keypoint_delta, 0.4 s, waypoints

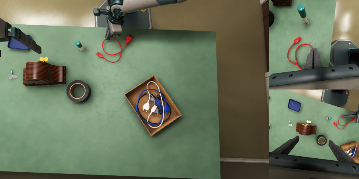R -398 552 213, 0 100 0, 100 0 8, 128. L -143 866 414, -33 94 -9, -25 0 97, 4. Camera 906, 0 99 14, 100 0 0

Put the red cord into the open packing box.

R500500500499500500499500500 L503338502504498468511498480
